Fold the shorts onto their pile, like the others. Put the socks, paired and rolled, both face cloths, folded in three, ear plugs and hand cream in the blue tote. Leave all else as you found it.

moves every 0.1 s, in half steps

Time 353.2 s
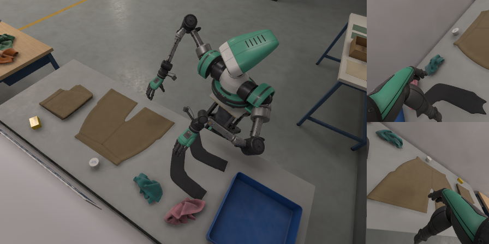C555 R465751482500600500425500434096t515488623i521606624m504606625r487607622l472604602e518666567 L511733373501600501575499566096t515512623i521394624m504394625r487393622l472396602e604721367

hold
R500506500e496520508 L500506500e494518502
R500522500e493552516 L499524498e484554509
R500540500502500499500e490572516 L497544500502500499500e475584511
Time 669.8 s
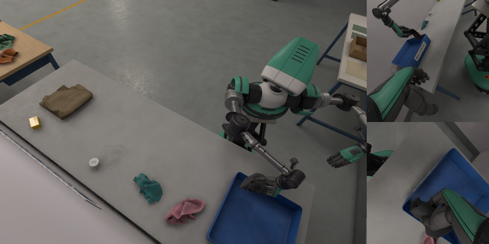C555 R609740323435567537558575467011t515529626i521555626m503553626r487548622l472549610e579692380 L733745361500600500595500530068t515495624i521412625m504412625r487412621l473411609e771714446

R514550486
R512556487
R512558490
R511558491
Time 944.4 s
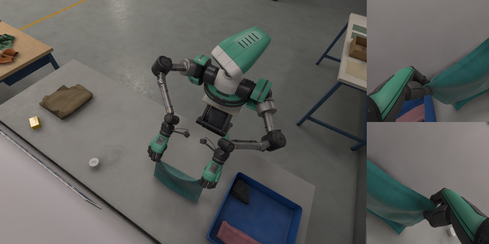C555 R479732350487597478451474417000t516544622i521558625m504556624r487554622l473556610e479674465 L535728319487596477548526584000t517458626i523444627m504453626r487454621l472451610e632716373

hold
hold
R510508518 L511510519
R518518534 L521520534
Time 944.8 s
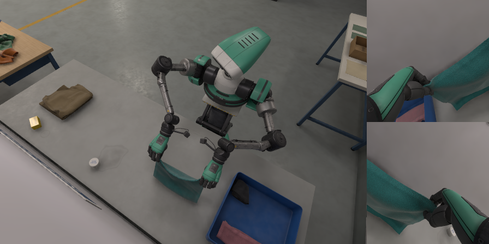C555 R480732352487597478451474417000t516544622i521558625m504556624r487554622l473556610e478674465 L536729321487596477548526584000t517458626i523444627m504453626r487454621l472451610e633716373

R524524540 L524524540
R522524539 L522524539e534508506
R520528536 L521528537e534506506
R517530533 L520532536
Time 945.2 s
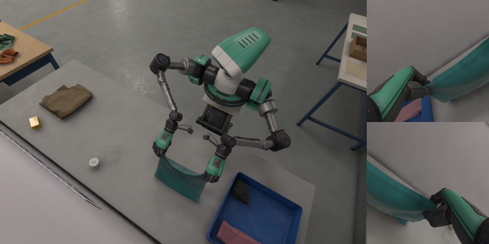C555 R485738360487596477452474417000t516544622i521558625m504556624r487554622l473556610e475675470 L541735329486596477548527584000t517458626i523444627m504453626r487454621l472451610e641719374

R517532533 L518532534
R518530534 L518530534
R518532534 L520532533
R519532531e485520513 L520532533
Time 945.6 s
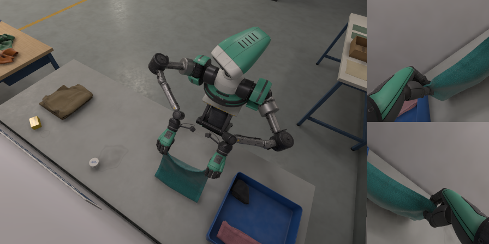C555 R488745367487597477451474417000t516544622i521558625m504556624r487554622l473556610e473677473 L545742336486596477548527584000t517458626i523444627m504453626r487454621l472451610e647722376

R519530531e485524510 L519532531
R516530531 L517532533
R517530533 L518532534
R518532534 L521534534
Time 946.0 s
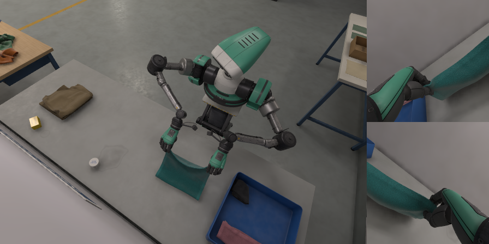C555 R492751374487597477452474417000t516544622i521558625m504556624r487554622l473556610e470681476 L549749343486596477548527584000t517458626i523444627m504453626r487454621l472451610e653724378

R521532534 L520534536
R520534536 L521536537
R521538537501500502500 L521538537
R521538537 L521538537
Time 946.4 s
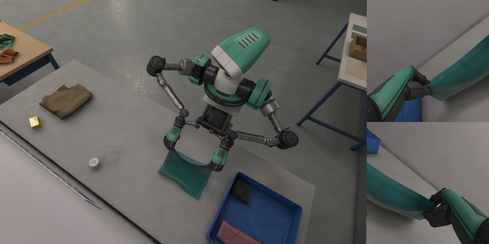C555 R497759382487597478452474416000t516544622i521558625m504556624r487554622l473556610e468684477 L553757351486596477548527584000t517458626i523444627m504453626r487454621l472451610e658727381

R520534536e488530507 L521538537
R518534534 L520536536e522502510
R519532531 L518534534
R517530530 L517530530
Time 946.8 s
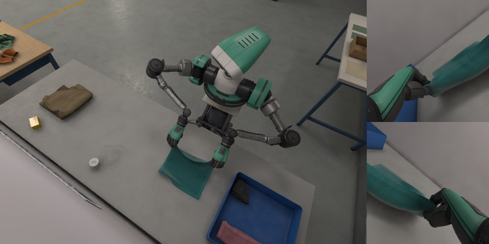C555 R501766389487597478452474416000t516544622i521558625m504556624r487554622l473556610e466690478 L558765359486596477548527584000t517458626i523444627m504453626r487454621l472451610e663728384

R515528527 L515530527
R511524522 L514524522
R510518518 L511520519
R507512512e495520504 L507514515
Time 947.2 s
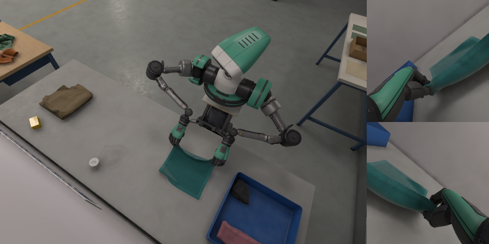C555 R504771394487597478452474416000t516544622i521558625m504556624r487554622l473556610e466693478 L561770364486596477548527584000t517458626i523444627m504453626r487454621l472451610e665729386

R505506506e495516504
R503502503e497504503
hold
hold
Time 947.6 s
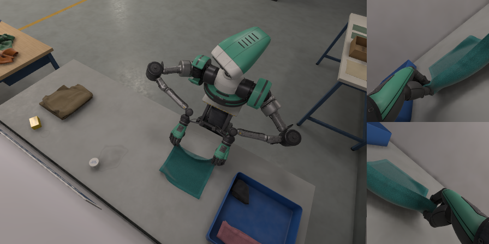C555 R505772395487597478452474416000t516544622i521558625m504556624r487554622l473556610e465695479 L561771365487596477548526584000t517458626i523444627m504453626r487454621l472451610e665729386

hold
hold
L500500500
L502502499
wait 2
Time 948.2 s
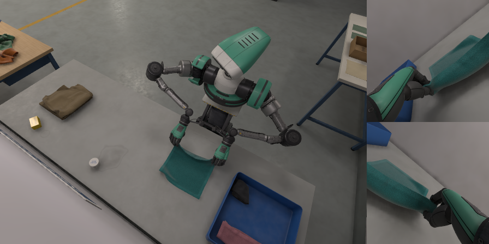C555 R505772395487597478452474416000t516544622i521558625m504556624r487554622l473556610e465695479 L561771365487596477548526584000t517458626i523444627m504453626r487454621l472451610e666729386

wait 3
B497500500
B488500500
B477500500
R504494507 B473500500
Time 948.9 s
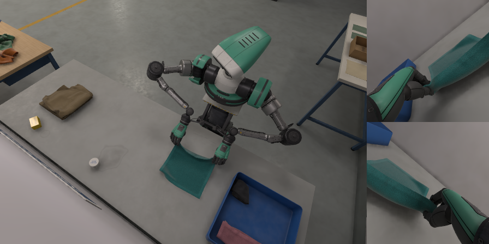C555 R507773398487597478452475416000t516544622i521558625m504556624r487554622l473556610e468695483 L563772368487597478548526584000t517458626i523444627m504453626r487454621l472451610e668729390

B480500500
hold
hold
L493508488
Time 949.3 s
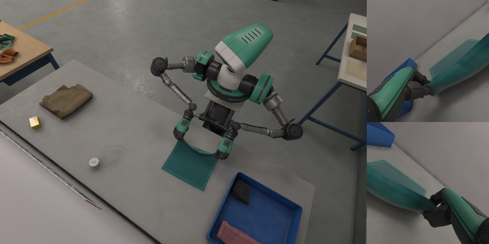C555 R510772404487597478452474416000t516544622i521558625m504556624r487554622l473556610e470695487 L567771374486596477548527584000t517458626i523444627m504453626r487454621l472451610e671729395

hold
hold
hold
hold
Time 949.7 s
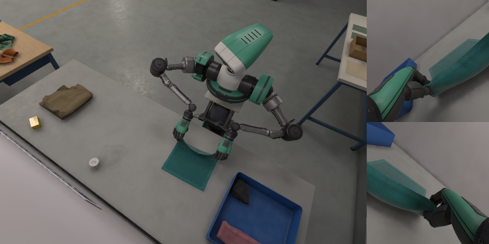C555 R510772404487597478452474416000t516544622i521558625m504556624r487554622l473556610e470695487 L567771374486596477548527584000t517458626i523444627m504453626r487454621l472451610e671729395

hold
hold
hold
hold
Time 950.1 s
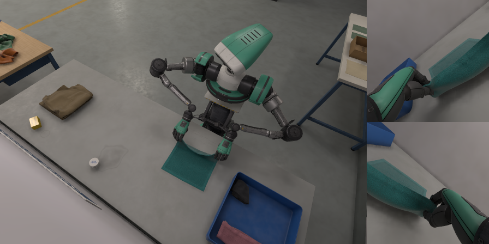C555 R510772404487597478452474416000t516544622i521558625m504556624r487554622l473556610e470695487 L566771373487596477548526584000t517458626i523444627m504453626r487454621l472451610e671729395

R499498498506500498500 L499500496507500496500
R496500493514500491500 L495500491514500491500
R494500487519500489500 L491500486519500489500
R491500486522500486500 L493502485522500486500
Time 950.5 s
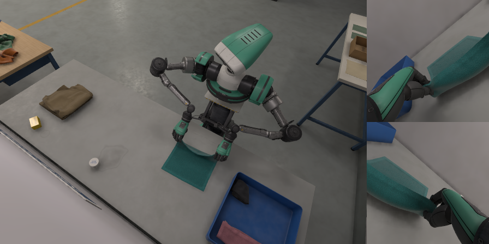C555 R509773403492599486451484415000t516544622i521558625m504556624r487554622l473556610e470693487 L565772372492599486549516586000t517458626i523445627m504453626r487454621l472451610e668729393

R491498486524500485500 L491502484524500485500
R493498485527500485500e508480485 L490502482527500485500
R493500485528500484500e510480481 L490502482527500485500
R493500485526500484500e509488482 L490502482527500485500
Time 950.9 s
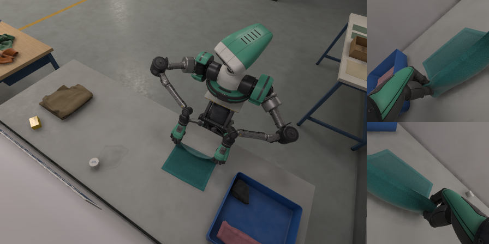C555 R507773400503600506450506414000t516544622i521558625m504556624r487554622l473556610e472690484 L564772369503600505550494586000t517458626i523445627m504453626r487454621l472451610e661729390

R493502485524500485500 L490506485525500487500
R493504485524500485500 L490508485524500485500
R494506487524500485500 L491508484524500485500
R493508485524500485500l500499500 L491510484524500485500
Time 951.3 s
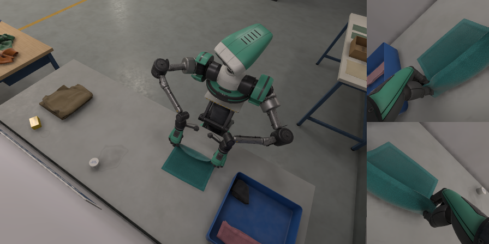C555 R506774398514596524452527417000t516544622i521558625m504556624r487554622l473556610e474691479 L562774366514596524548472583000t517458626i523445627m504453626r487454621l472451610e653729387

R493512485524500485500 L491512484522500486500
R493514485522498486500 L491514484524500488500
R494514487521498488500 L491512486522500489500
R495512488521500488500e519514466 L493512488519500489500
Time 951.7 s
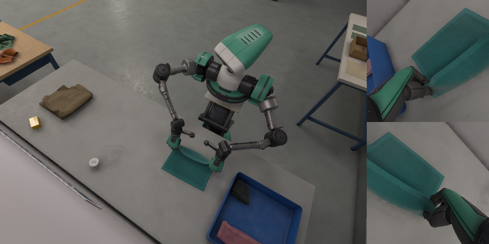C555 R505777395523589540456546423000t516544622i521558625m504556624r487554622l473555610e477695472 L561777364523588541545453576000t517458626i523445627m504453626r487454621l472451610e644730385

R495512491519500489500 L494512490517500489500
R495512491518500490500 L494514490517500489500
R495512491518500490500 L494514490518500490500
R494514490517500489500 L494514490518500490500
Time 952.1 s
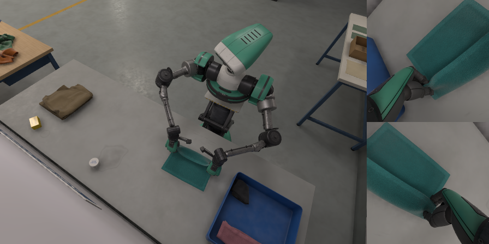C555 R504779394530580552460560431000t516544622i521558625m504556624r487554622l473555610e481699465 L560779362530580552540440569000t517458626i523445627m504453626r487454621l472451610e635730385

R495514491515500490500 L495514491515500490500
R496512493512500493500 L496512493512500493500
R498508494510500494500m500497499 L498508494509500495500
R500506497507500496500 L497506497507500496500
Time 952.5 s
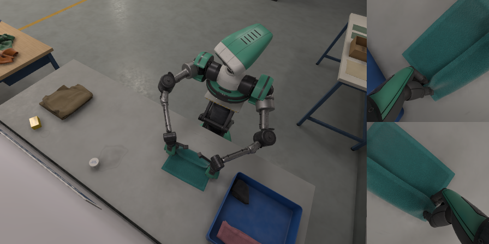C555 R503782392535572560464569438000t516544622i521558624m504556624r487554622l473555610e485704460 L559782360534572560537431563000t517458626i523445627m504453626r487454621l472451610e628730385

L499504498
Rr500499500
R498498501500500500500
hold
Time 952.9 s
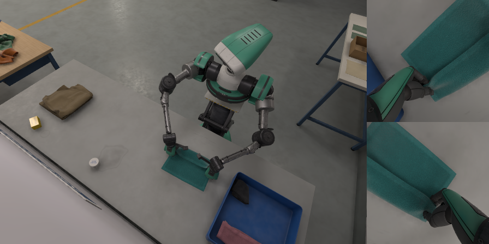C555 R503782392535571561465570439000t516544622i521558624m504555624r487553622l473555610e486704459 L559782360535571561536430561000t517458626i523445627m504453626r487454621l472451610e626730385

R500500500
Rt501512495 Lt500474490
R500500500497500503500t500509496i500494498m500498499 L500500500497500500500t500478491i497515494m500504497r500498501l500499500
R500500500491500505500t500507498m500498500 L500498500493500504500t499487495i497511496m500502498l500498500
